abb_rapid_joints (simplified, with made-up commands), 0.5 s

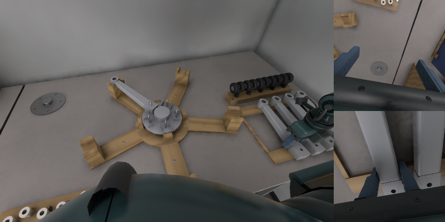R joints 97 105 -123 108 -101 66 6, 261 -528 25, 0 -1 -100, 0 -100 1, 38. L joints -10 129 26 93 129 -99 18, 386 388 424, 0 0 -100, 0 100 0, 110. Torso joints 403. Base. Head -15 49. Camera 105 -20 527, 63 -17 -76, -26 -97 0
T_ROB_R: MoveAbsJ [97.4,104.9,-123.1,107.7,-100.9,66.1,5.7], v10, fine, tool0;
T_ROB_R: g_MoveTo 37.7;
T_ROB_L: MoveAbsJ [-9.8,128.5,26.2,92.6,129.0,-99.2,18.3], v10, fine, tool0;
T_ROB_L: g_MoveTo 110.0;
Set_torso [402.6];
Set_base [0.0,0.0,0.0];
Set_head [-14.9,49.1];

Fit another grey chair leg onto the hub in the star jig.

T_ROB_R: MoveAbsJ [97.7,107.0,-118.8,109.7,-100.3,70.9,5.1], v40, fine, tool0;
T_ROB_R: g_MoveTo 24.0;
T_ROB_L: MoveAbsJ [-9.7,128.4,26.1,92.7,129.0,-99.2,18.3], v10, fine, tool0;
Set_base [-0.2,0.1,0.0];
Set_head [-14.8,48.9];
